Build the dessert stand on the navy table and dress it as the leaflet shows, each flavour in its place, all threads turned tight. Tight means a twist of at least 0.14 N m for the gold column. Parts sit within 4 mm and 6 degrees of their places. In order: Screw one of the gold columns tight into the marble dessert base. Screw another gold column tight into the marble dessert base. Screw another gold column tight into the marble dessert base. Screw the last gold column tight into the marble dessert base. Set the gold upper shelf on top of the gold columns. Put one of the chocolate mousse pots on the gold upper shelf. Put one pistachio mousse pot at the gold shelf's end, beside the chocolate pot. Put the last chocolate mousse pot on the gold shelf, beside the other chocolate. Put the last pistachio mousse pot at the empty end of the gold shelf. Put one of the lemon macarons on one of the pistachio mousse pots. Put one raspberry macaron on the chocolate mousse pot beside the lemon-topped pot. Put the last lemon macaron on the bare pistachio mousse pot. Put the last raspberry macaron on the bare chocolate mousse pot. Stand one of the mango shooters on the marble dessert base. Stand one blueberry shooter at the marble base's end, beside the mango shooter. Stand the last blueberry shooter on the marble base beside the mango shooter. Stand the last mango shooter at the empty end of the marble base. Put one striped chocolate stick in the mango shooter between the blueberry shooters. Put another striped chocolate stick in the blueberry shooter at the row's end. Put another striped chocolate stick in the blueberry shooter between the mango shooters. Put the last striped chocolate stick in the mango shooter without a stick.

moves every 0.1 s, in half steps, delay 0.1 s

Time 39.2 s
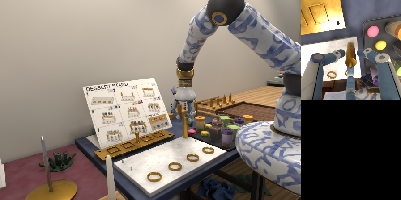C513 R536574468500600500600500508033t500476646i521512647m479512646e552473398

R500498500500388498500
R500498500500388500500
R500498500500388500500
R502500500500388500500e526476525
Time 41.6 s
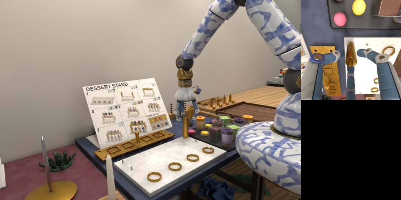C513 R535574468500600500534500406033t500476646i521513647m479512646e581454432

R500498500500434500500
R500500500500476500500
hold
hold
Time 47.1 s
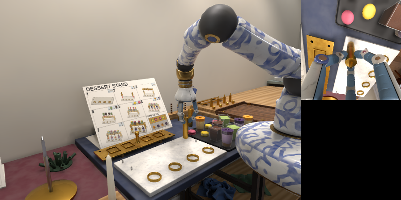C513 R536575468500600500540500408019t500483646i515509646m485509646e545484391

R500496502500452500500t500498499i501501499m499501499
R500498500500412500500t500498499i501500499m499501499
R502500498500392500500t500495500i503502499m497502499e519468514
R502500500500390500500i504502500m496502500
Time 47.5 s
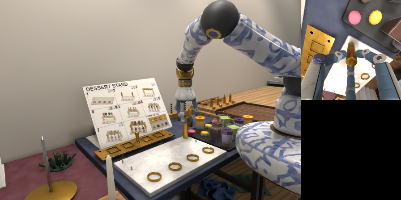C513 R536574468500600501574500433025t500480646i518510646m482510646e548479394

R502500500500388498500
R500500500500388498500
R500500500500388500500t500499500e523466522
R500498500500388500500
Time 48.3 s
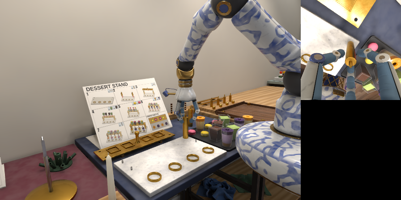C513 R536574468500600501563499577033t500476646i521512646m478512646e558465404

R500498500500388500500
R500498500500388500500
R500498500500388498500e522482526
R500500500500390498500
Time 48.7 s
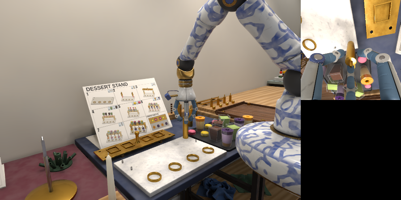C513 R536574468500600501498499600033t500476646i521512646m478512646e563461409

R500500500498390500500
R500500500498388500500
R500498500500388500500e519488525
R500498498500390500500
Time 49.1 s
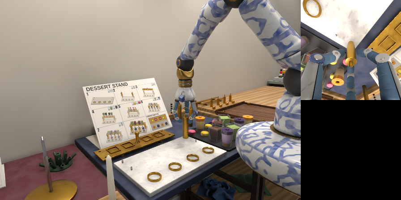C513 R536574468500600501420499560033t500476646i521512646m478512646e569457416

R500500500500388498500
R500500502498388498500
R500500500498390500500
R502498500498390500500e519494521
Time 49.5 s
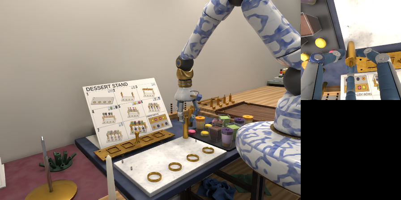C513 R536574468500600501400501493033t500476646i521512646m478512646e572456421

R502498500500388500500
R500500500500388500500
R500500500500390500500
R500498500498390500500
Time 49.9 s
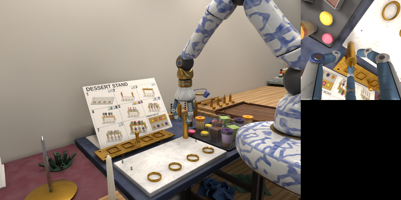C513 R536574468500600501436501423033t500476646i521512646m478512646e576455425

R500498500498390500500e514498518
R500500500500388500500
R500500498500388500500
R500500500498396500500
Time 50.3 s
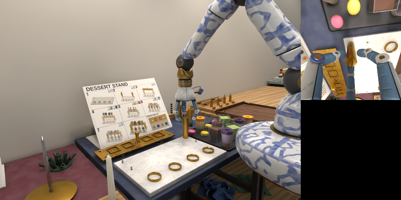C513 R535574468500600501511501401033t500476646i521512646m478512646e579454429

R500500502498434500500
hold
hold
hold
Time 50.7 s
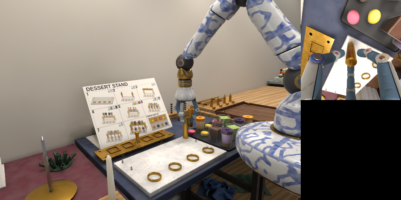C513 R535574468500600500557500418033t500476646i521512646m478512646e581454433

R500500500500500500500t500502500i498499500m502499500
Rt500504500i496498500m504498500
hold
Rt500504500i496498500m504498500
Rt500504500i496498500m504498500
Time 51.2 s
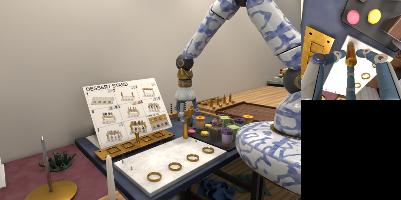C513 R535574468500600500557500418027t500479646i519511646m481511646e581454433

Rt500504500i496498500m504498500
Rt500499500i499500500m501500500
Rt500509496i488493493m512493493
Rt500518490i476486484m524486484
Rt500525485i469482476m531482476
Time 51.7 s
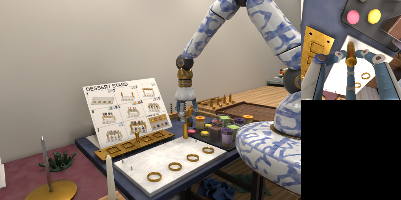C513 R535574468500600500557500418022t500481646i516510647m484509647e581454433

R500498500500508500500m530483478
R500498500500544500500i470483478
R500498500502584500500t500523487
R500496500502606500500
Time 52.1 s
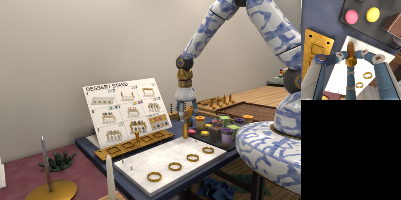C513 R535574468500600500547500412018t500483645i515509646m485508645e581454432

R500496500502610500500e482500473
R500498500500612500500
R500498500500612500500
R500496500502610500500
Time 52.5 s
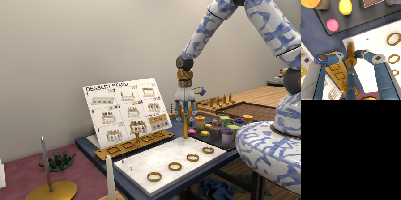C513 R536574468500600500461500408018t500483645i515509646m485508645e577455427

R500496500502610500500e480504471
R500498500502610500500
R500498500500612500500
R500496500500610500500
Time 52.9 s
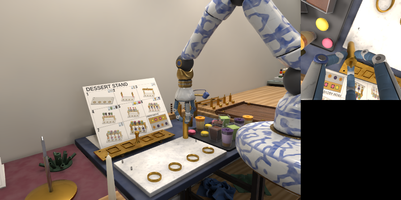C513 R536574468500600501411500455018t500483645i515508646m485508645e573456423

R500496500502610500500
R500496500502612500500e477510470
R500496500502612500500
R498496500502610500500
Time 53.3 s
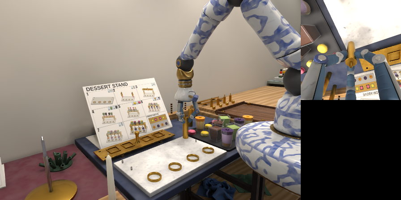C513 R536574468500600501405500533018t500483645i515508646m485508645e570457418

R500496500500610500500
R500496500500610502500e477514470
R500496500502610500500
R500496500502610500500
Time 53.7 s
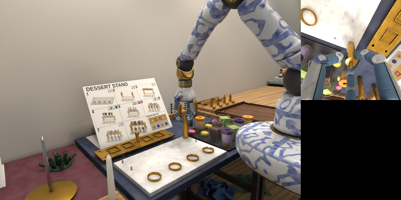C513 R536575468500600500458500591018t500483645i515508646m485508645e565460412

R500496502502610500500
R500496502500610500500
R500496500500612500500e473526467
R500496500502612502500
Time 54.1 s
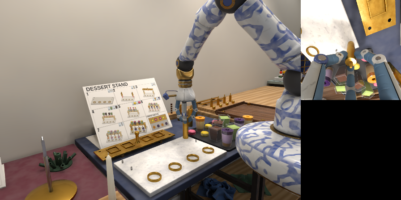C513 R536575468500600500544500590018t500483645i515508646m485508646e558465405

R500496500502610500500
R500496502500598500500
R500496502500588500500e479528476
R500496502502576500500
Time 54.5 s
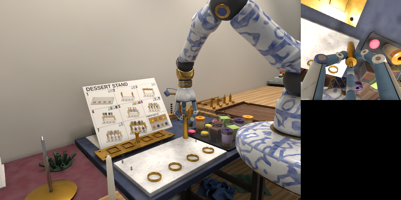C513 R536575468500600500591500542018t500483645i515509646m485508646e554470401

R500496500502568500500
R500496502500562500500
R500496502500558500500
R500496502500552500500
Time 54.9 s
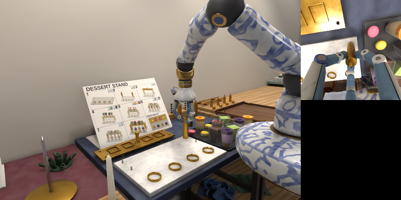C513 R536575468500600501600500492018t500483645i515509646m485508646e551474397

R500496502500548502500e489516488
R500496502500544500500
R500496502500542500500
R502496502500538500500i467486477m526479479
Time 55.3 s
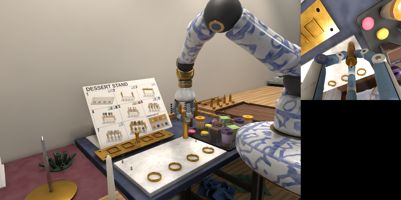C513 R536575467500600500591500458018t500484645i517507646m487511645e549478395

R502496502500536500500
R502496502500534500500i466489477m525477479
R502496502500534500500
R502496502500534500500
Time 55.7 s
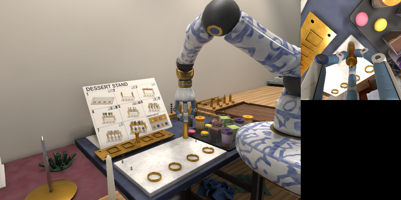C513 R535575467500600500577500436018t500484645i517505646m488512645e547480393

R502496502500534500500i465490477m524476479
R502496502500532500500e492514491
R502496502500534500500t501522487i465491477m523475478
R502496500500534500500t501522487i464493477m522473478
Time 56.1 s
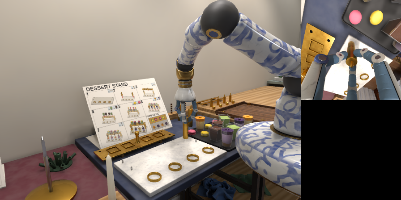C513 R536575468500600500559500420018t500484645i518505646m488513645e546482392

R502496500500532500500
R500496500500520500500t501522487i464495477m521470477
R500496500500510500500
Rt501522487i463497477m520468477
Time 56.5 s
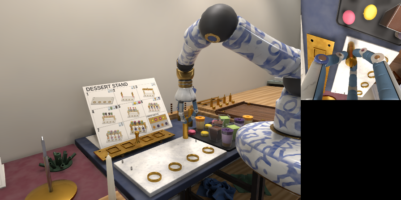C513 R536575468500600501542501409018t500484645i517503645m489514645e545484391

hold
R500496500500500500500t501517491i470496483m518474483
R500496500500492500500t500506497i490498496m507492496
R500496500500484500500t500499500i501500500m499500500
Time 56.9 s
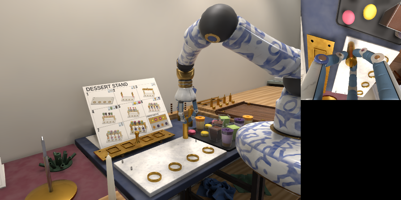C513 R536575468500600501542501409018t500484645i517503646m489514646e545484391

R500496500500474500500t500499500i501501500m499500500
R500498500500464498500t500498500i501501500m498500500
R500498498500454498500i501501499m499500499
R500498498500452500500t500496499i503502499m497501499e507488503
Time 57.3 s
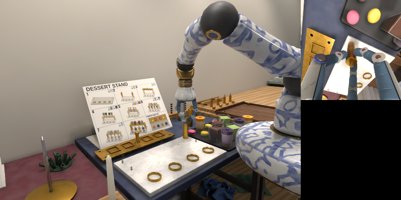C513 R536574468500600500558500418023t500482646i519504646m487516646e546482392

R502500500500468500500
Rt500498500i502502500
R500500500500498500500t500499501i501504501m496499501
Rt500498501i500505501m496497501
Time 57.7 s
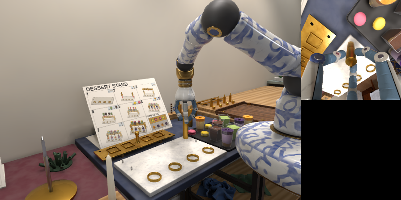C513 R536574468500600501575500434029t500478645i522506645m484516645e547481393

R500494500t500495501i502506501m494498501
R503468504
R504440509500496500500
R510420529500488500500m498500500
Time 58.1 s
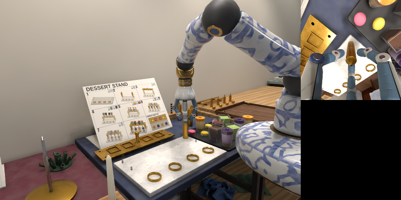C513 R536572468500600501575500434035t500474646i523512646m479514646e548479393

R516416550500478500500i500501500
R525424572500466500500
R532438585500454500500
R534452597500442500500e516482587
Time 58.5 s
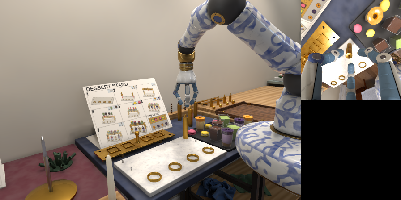C513 R539555477500600501585501447038t500473646i524513647m477514646e553472399

R536462603500432500500e515490595
R536470605500424500500
R538474605500418500500
R538482605502416500500
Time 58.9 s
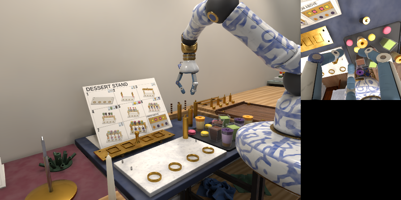C513 R546547498500600500600500491038t500473646i523513647m477514646e557469419

R536486605502414502500
R536490605502414502500
R536496607500414502500e533532599
R536506607500418502500e535544601
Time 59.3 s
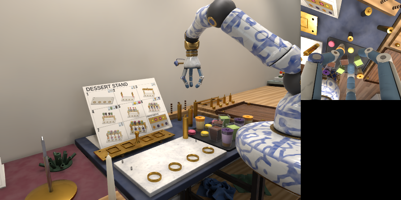C513 R555543523501600500582499557038t500473646i523513647m477514646e565473445

R536516607500424502500e541554602
R538530605502434502500
R534546597502444502500
R527566580502458502500
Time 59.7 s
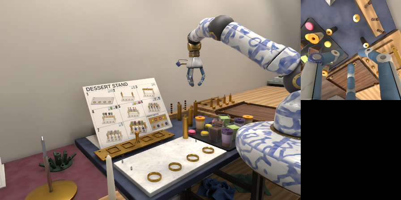C513 R562546542501600500547500588038t500473646i523513647m477514646e572482462

R518582560502472502500
R509584535502484502500
R504576518
R499548506
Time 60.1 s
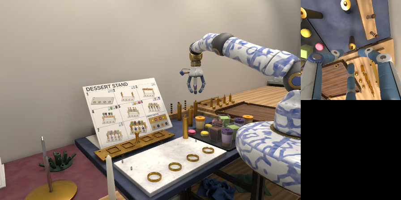C513 R566561555500600500526500597038t500473646i523513647m477514646e579496475

hold
R498502498
hold
R500504500
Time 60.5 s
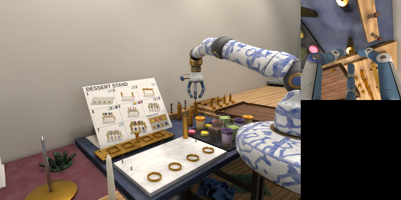C513 R566567556500600501525499597038t500473646i523513647m477514646e578498476

R500522498
R499544496
R500546498
R500534500
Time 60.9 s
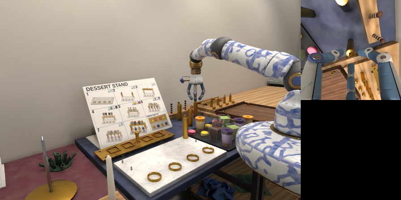C513 R566572556500600501526499597038t500473646i523513647m477514646e577499475

R500516500
hold
hold
Rt500502500i498499500m502498500
